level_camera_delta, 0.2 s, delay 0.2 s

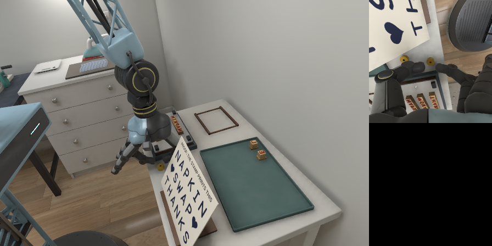R -132 470 492, 1 100 0, -100 1 -2, 22, tips 0 -24 158, 30 125 157, 0 21 160, -30 125 157. Base. Camera 502, -7 57 82, 99 12 0

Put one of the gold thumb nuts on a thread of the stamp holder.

R499510502500500500499t500500500i500499500m500500501r500500500 B500500500
